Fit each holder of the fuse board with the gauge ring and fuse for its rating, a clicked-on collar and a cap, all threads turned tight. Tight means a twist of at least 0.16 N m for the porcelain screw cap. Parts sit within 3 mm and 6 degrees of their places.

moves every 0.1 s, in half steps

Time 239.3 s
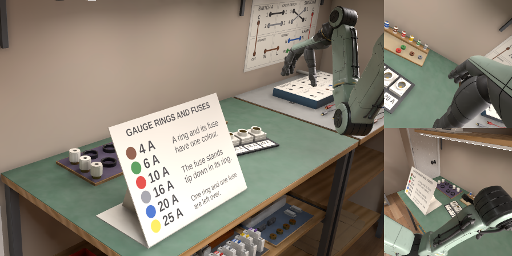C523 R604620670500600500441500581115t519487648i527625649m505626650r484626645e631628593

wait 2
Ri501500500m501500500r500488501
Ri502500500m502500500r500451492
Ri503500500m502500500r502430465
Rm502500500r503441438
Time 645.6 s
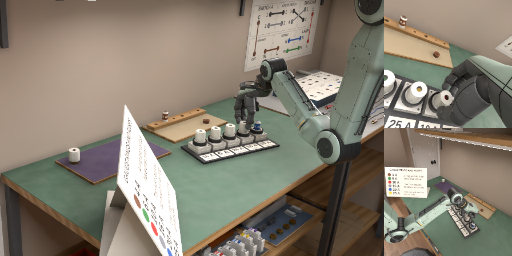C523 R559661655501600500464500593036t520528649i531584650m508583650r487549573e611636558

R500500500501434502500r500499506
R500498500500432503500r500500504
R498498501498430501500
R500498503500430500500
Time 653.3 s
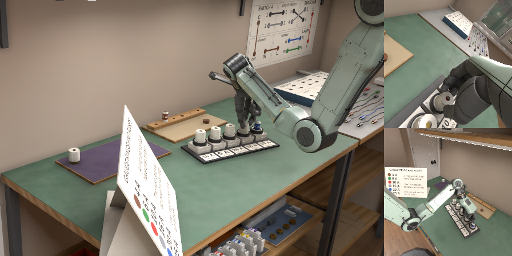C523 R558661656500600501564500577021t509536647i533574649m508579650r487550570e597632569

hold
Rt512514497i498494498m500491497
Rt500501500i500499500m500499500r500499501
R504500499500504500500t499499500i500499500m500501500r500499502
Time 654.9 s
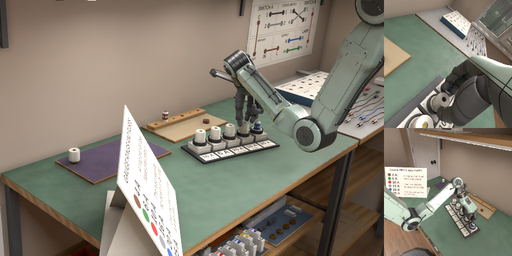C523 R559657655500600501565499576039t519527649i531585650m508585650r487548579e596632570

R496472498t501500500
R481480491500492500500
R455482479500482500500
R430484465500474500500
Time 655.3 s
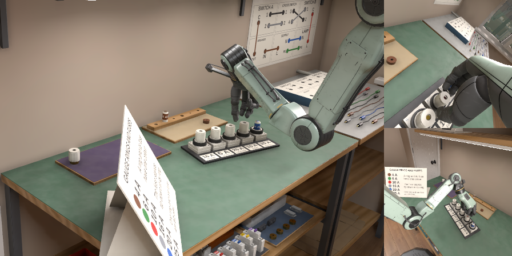C523 R552653652500600501558499582039t519527649i531585650m508585650r487548579e594631570

R414490457500468500500
R407494454498466501500
R405498456498466501500
R405500456500464500500
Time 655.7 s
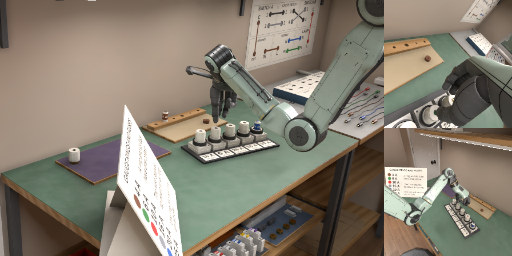C523 R531652642501600501535499594039t519527649i531585650m508585650r487548579e589630567

R406500453498464501500
R406500453498464501500
R404500454498464501500
R405500456500466503500
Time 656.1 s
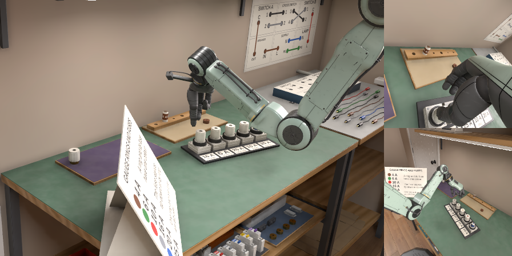C523 R510652631501600500507500600039t519527649i531585650m508585650r487548579e583629565

R405500456500466503500
R407500454500464503500
R404500454500464503500
R404500454498464501500
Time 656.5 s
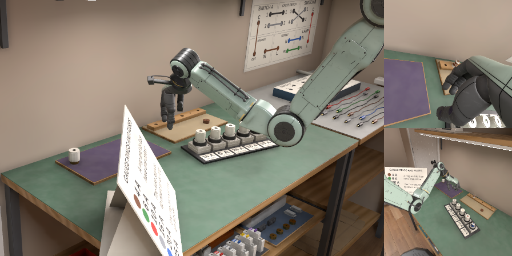C523 R488652621501600500480500598039t519527649i531585650m508585650r487548579e575626563

R405500456498464501500
R405500456500466503500
R405500456500466503500
R405498456500464503500
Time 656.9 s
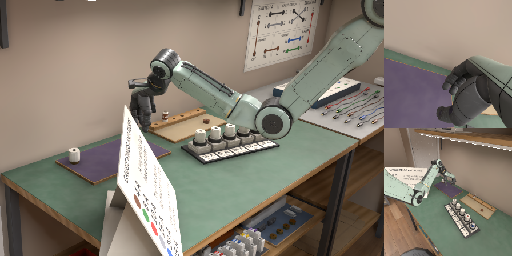C523 R467652611501600500455500589039t519527649i531585650m508585650r487548579e565620563

R405498456500464503500
R405500456500464503500
R404500454500464503500
R405500456500466503500
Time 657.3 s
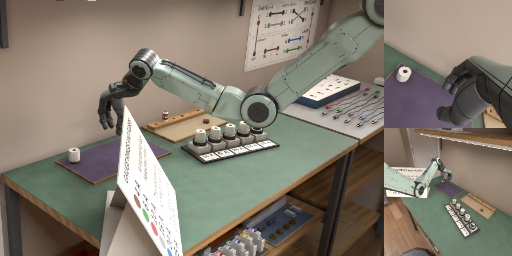C523 R446652600501600500432500573039t519527649i531585650m508585650r487548579e553613562

R405498456500464503500
R409500458500466503500
R418504463500470503500
R430508469500474503500
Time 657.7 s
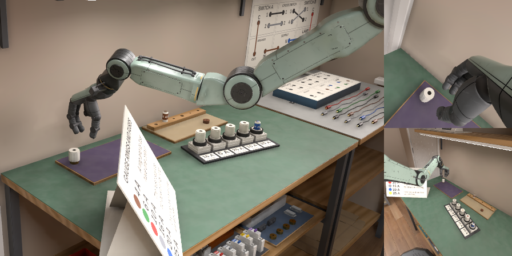C523 R427653591501600500416500554039t519527649i531585650m508585650r487548579e540600562

R449516478500482503500
R469522488500488503500
R485518496
hold
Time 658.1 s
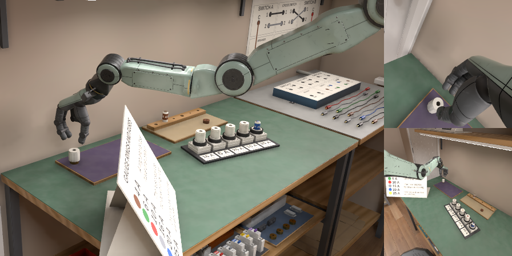C523 R421656588500600500412500548039t519527649i531585650m508585650r487548579e534591562

hold
hold
hold
hold
R500516503
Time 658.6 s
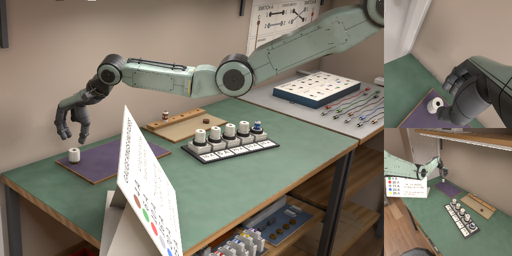C523 R421656588500600500412499548039t519527649i531585650m508585650r487548579e534592562

R501532504
R500544503
R498546501
R500536500
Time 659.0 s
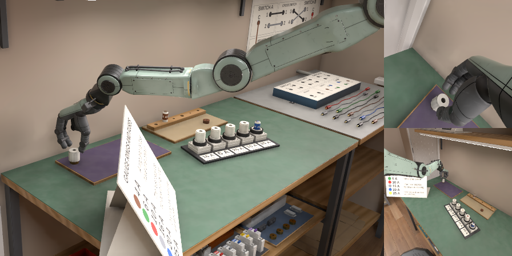C523 R421665589500600500412500548039t519527649i531585650m508585650r487548579e532588563

R500522500
R500508500
hold
hold
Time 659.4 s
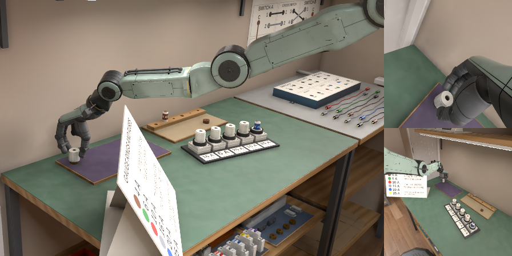C523 R421668589500600500412499548039t519527649i531585650m508585650r487548579e531586563

hold
Rt500502500i500499500m500498500
Rt500505500i500496500m500495500
hold
Rt500505500i500496500m500495500
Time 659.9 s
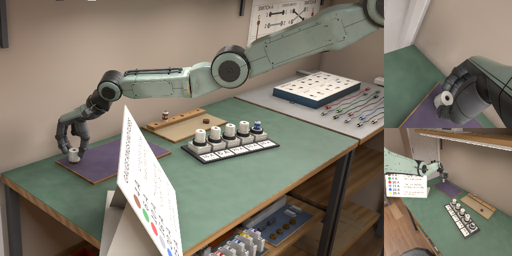C523 R421668589499600500412499548032t520531649i531582650m508581650r487548579e531586563

Rt500504500i500496500m500495500
Rt500504500i500496500m500495500
Rt500499500i500496500m500501500
Rt500505499i500499500m500498499
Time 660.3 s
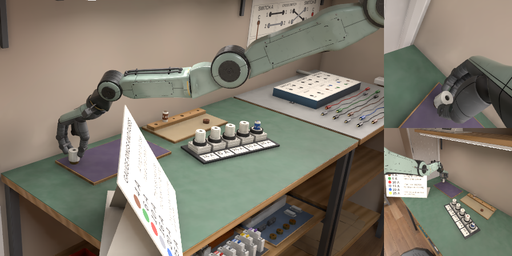C523 R421668589499600500412499548028t520532649i531578650m508578650r487548579e531586563

Rt501513497i499497499m500495498r500501497
Rt501516496i499496498m500493497r500500496
Rt501514496i499495498
Ri499493498m500492497r500500497
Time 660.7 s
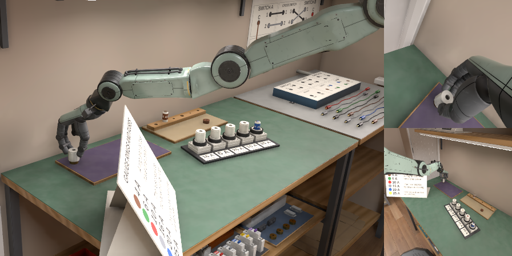C523 R421668589500600500412499548025t520534648i531579650m508578650r487548576e531586563

Rr500500497
Rr500500497
R498498501r500501497
R498490501m499493498r500501497
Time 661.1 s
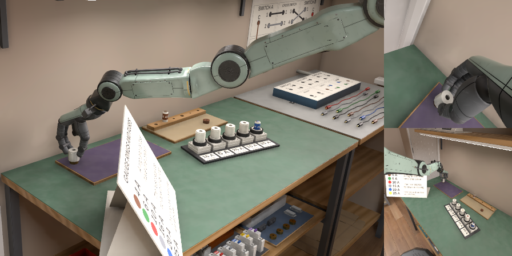C523 R421668589500600500412499548025t520534648i530578649m509578650r487549572e531586563

R501480502
R504464502r500501497
R508450504500498500500
R519446509t501515496i499493498m500492497r500501498
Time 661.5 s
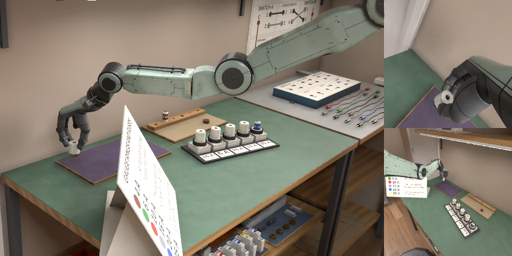C523 R421660589499600500412499547025t520534648i530578649m508578650r487550568e534592563

R532450516499498498500t501517496i499492498m500491497r499502499
R537452517499496498500t501519495i499491498m500490497
R545458521500494500500
R560468531500494500500
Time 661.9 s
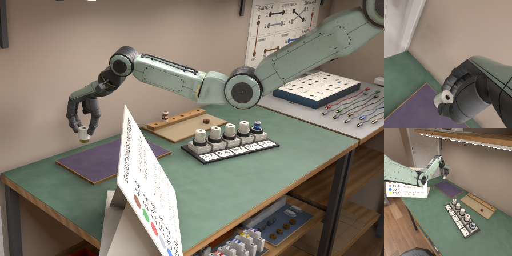C523 R430650593499600500411499545025t520534648i531578650m508578650r486552567e543602564

R572476537499492498500
R582482541499490498500
R592492547499490498500
R597498550500490497500
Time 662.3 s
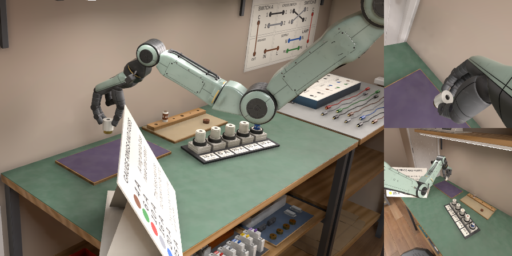C523 R447646602499600500408499539025t520534648i531578650m508578650r486552567e556613568

R597500550500490497500
R598502549499490498500
R598502549499490498500
R597502550499490498500
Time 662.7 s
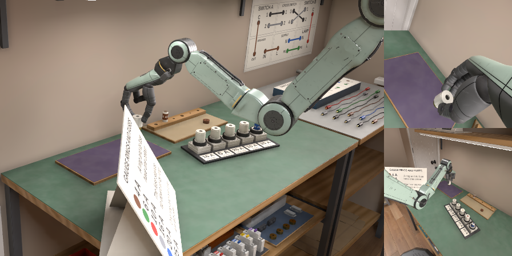C523 R469645613499600501405498532025t520534648i531578650m508578650r486552567e571622571

R598502552499490498500
R598502552500490497500
R597502550499490496500
R597502550498490497500
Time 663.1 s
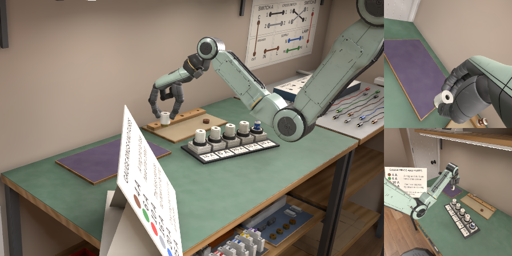C523 R491646624499600500403499524025t520534648i531578650m508578650r486552567e583627574

R597502550499490498500
R598502549499490498500
R597502550499490498500
R597502550500490497500
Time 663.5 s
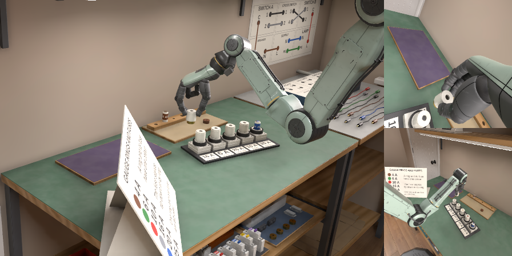C523 R512646634499600500401499516025t520534648i531578650m508578650r486552567e593629576

R598502552500490497500
R598500552499490498500
R597500550499490498500
R597502550499490498500
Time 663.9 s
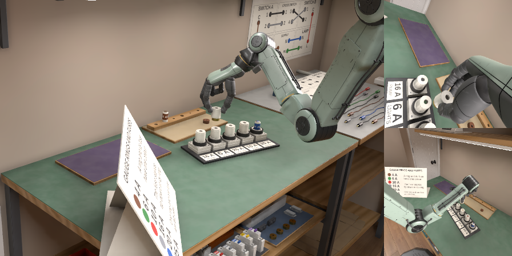C523 R534645645499600500400499508025t520534648i531578650m508578650r486552567e600629581

R598502552499490498500
R598502552500492497500
R597502550500492497500
R596502549499488498500
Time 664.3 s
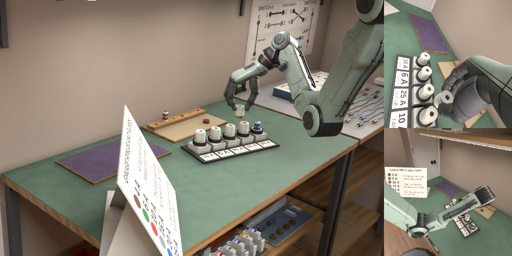C523 R556646656499600500400499501025t520534648i531578650m508578650r486552567e607627587

R590506545499488498500
R568514535499488498500
R540522520502488499500
R517516510502492499500
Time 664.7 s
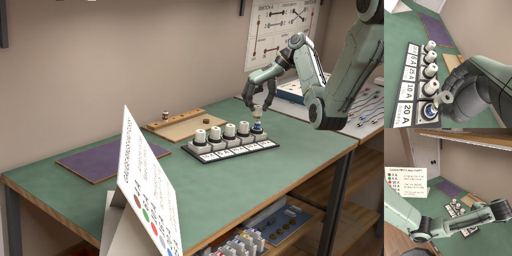C523 R571649664499600500400499491025t520534648i531578650m508578650r486552567e611625593

hold
hold
hold
R503512500
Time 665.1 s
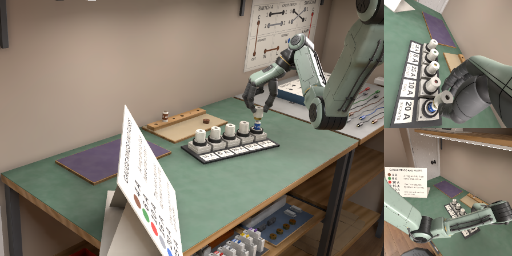C523 R571649664499600500401499490025t520534648i531578650m508578650r486552567e612625594

R506528501
R503536500
R500538500
R499530498
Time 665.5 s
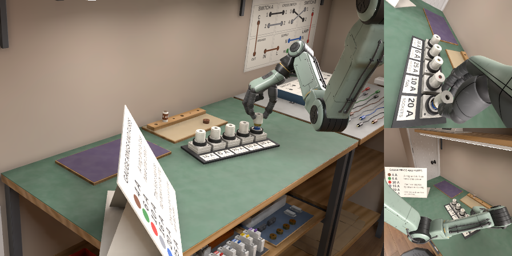C523 R572657665499600500400499490025t520534648i531578650m508578650r486552567e612626592

R499518498
R500508500
hold
hold
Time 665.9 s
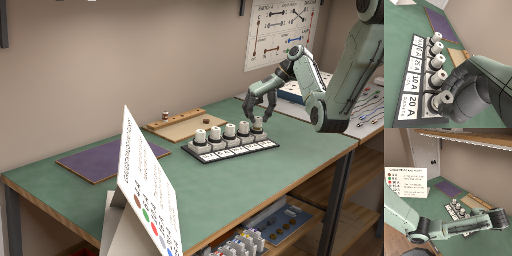C523 R572659664499600500400499490024t520534648i531578650m508578650r486552567e612626591

R500502500499516498500
R500502500499534498500
R502504499502552499500
R502504499502570499500
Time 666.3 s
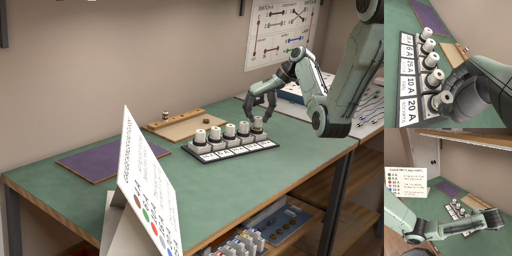C523 R572659664500600500401500514024t520534648i531578650m508578650r486552567e613629584

R502502499500578500500
R502504499500578500500
R502504499500576500500
R502502499502574499500
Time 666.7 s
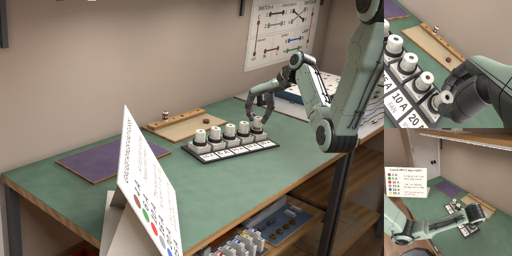C523 R572659664499600500425500566024t520534648i531578650m508578650r486552567e613634570

R500502500502572499500
R502502499500570500500
R502502499500568500500
R500502500500566497500
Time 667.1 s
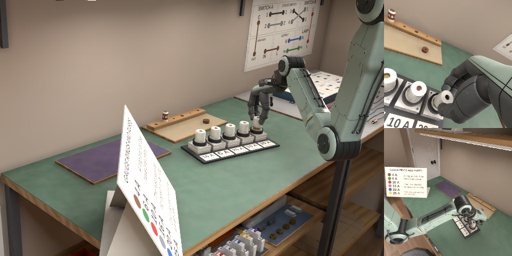C523 R572659664499600500463500593024t520534648i531578650m508578650r486552567e612635562

R502502499500568497500
R502502499500570500500
R502502499500570500500
R500502500499572498500
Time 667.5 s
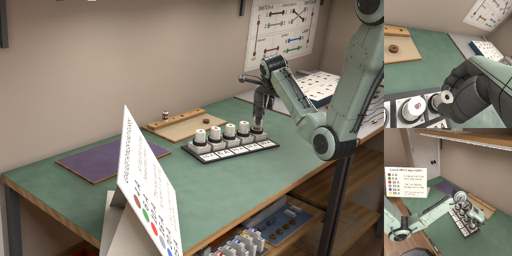C523 R572659664499600501522499598024t520534649i531578650m508577650r486552567e608635563

R500502500499576498500
R500502500500576500500
R500502500500568500500
R500502500499540498500
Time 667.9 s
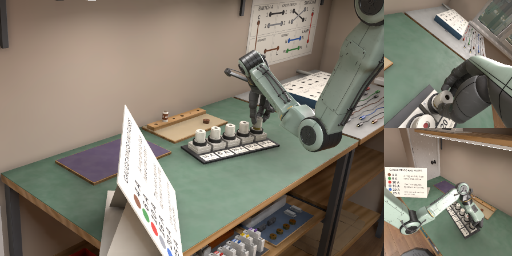C523 R572660664500600501571499571024t520534649i531578650m508577650r486552567e600632572

R502502499497512500500
hold
Rt500518495m500490496
Rt499513497i499494498m500493497
Rt500504499i500498499m500498499
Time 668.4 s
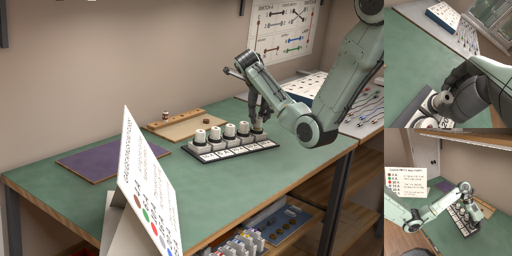C523 R572660664500600500575499567025t520534649i531578650m509577650r486552567e598631574

R502502499500496500500t500499500i500501500m500501500
R500502500500492500500
R500500500500482500500i500501500m500501500
R500500500498458501500t499500500i500501500m500501500
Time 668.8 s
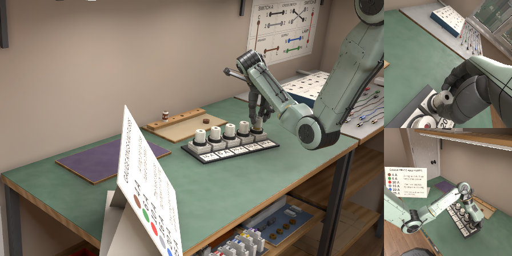C523 R572660664501600500567500574028t521532649i531580650m509579650r486552567e599631572

R500500500498438501500t499497500i500504500m500504500
R502498499501430502500t499496500i500505500m500505500
R500498500501428502500t500496499i500503500
R501498502501428502500t500499500r500498505
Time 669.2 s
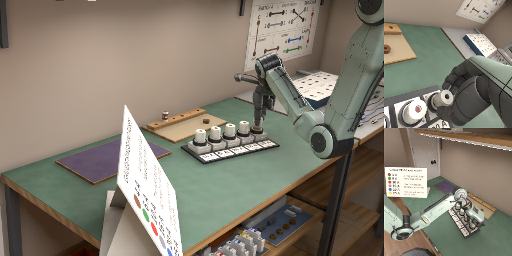C523 R572660664501600499520501598037t520528648i531584650m509584650r486552568e607634564

R500498503501430502500r500499506
R498500501501430502500r501499506
R500500500501432502500r501499506
R501498502501434502500r500498505
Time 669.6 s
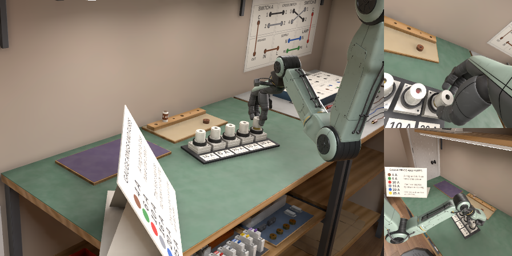C523 R572660664501600500467500594037t520528649i531584650m509584650r487550576e612635562

R501498502501434502500t499500500r500498505
R500498500500432503500
R498498501498430501500
R500498503500430500500
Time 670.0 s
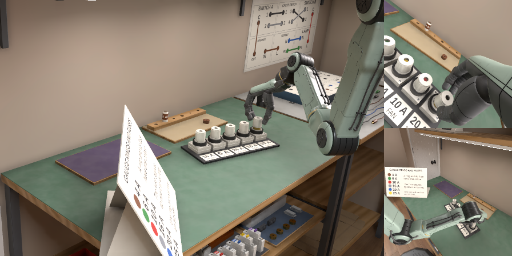C523 R572659664500600501424500565037t519528649i531584650m509584650r487548580e613634568

R500500503500430500500
R500498500498430501500
R500498500498430501500
R500498500498430501500
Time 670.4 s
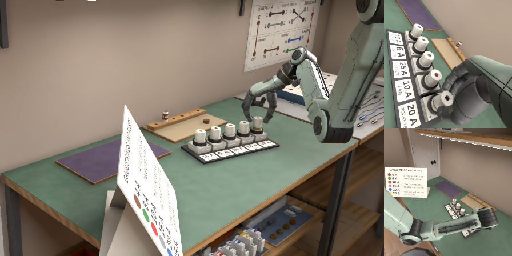C523 R572659664499600501401499516037t519528649i531584650m509584650r487548580e613630581

R500498500497434500500
R500498500499458498500
R498500501499484498500
hold
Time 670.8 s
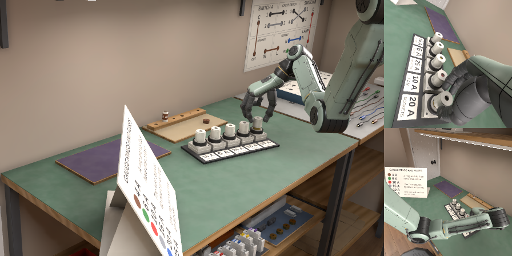C523 R572659664500600500401500489037t519528649i531584650m509584650r487548580e612626591

hold
Rt500502500i499499500m500498500
R500500500500502500500t500506500i499496500m500495500
Ri500496500m500495500
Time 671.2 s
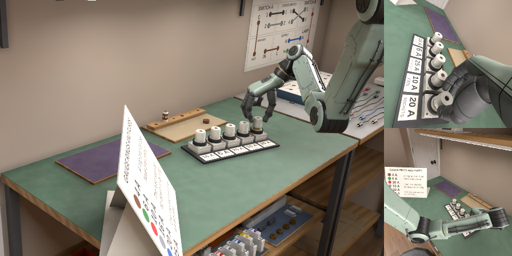C523 R572659664500600500400500490031t519531649i530582650m509581650r487548580e612626591

R500500500500502500500t500502500i500496500m500495500
R500500500500502500500t500499500i500496500m500495500
R500500500500506500500i500496500m500499499
R500500500500514500500t500502499i500501500m500499499
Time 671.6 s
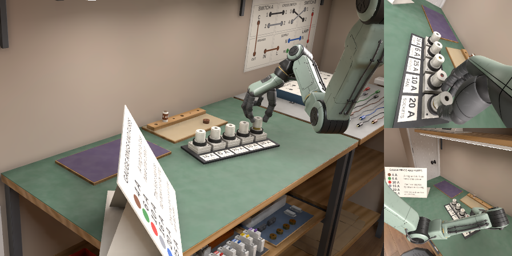C523 R572659664500600500400500494029t519530649i531578650m509578650r487548580e612627590

R502500499500526500500t501510498i500498499m499496498r500500499
R502500499500544500500t502516496i499496498m499493498r500500496
R500500500500560500500t502512498i499495499
R499500498502568499500t502513497i499494499m500493498r500500496
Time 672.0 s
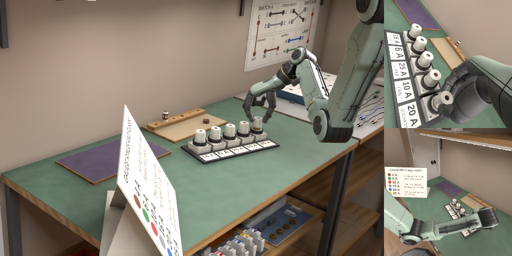C523 R572659664500600499405500531026t519533649i531579650m508578650r487548576e613630582

R499500498503568500500t502514497i499493499m500492498r500500497
R500500500501568502500t502516496i499492498m500492497r500500497
R500500500500568500500t502518495m500491497r500501497
R499500498502568499500t502519495i499492498r500501497
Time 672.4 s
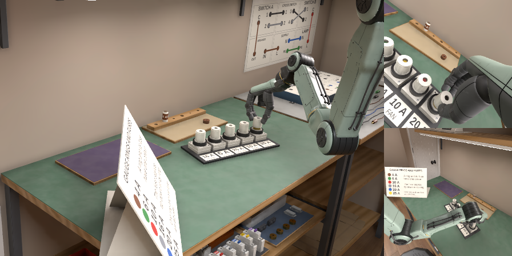C523 R572659664500600500434500575025t519533649i531578650m508577650r487549572e613634569

R499500498502568499500r500501497
R500500500500566500500r500501497
R500500500500566500500
R498500501502568499500
